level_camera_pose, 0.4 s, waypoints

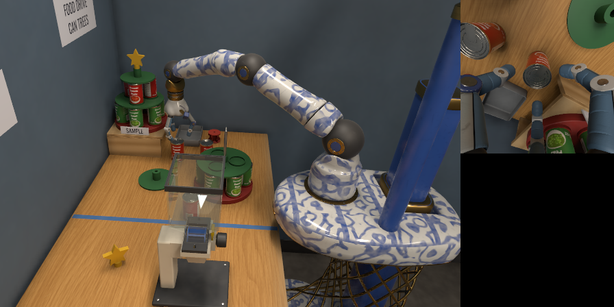R -173 669 1218, 2 100 2, -100 2 0, 70, tips 0 -43 147, 37 21 146, -37 21 147. Base. Camera 797, 3 53 85, 100 -5 0
R457667555502600502400502500070t500500500i500500500m500500500 B500500500

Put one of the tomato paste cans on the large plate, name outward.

R456668557499600502400499495070
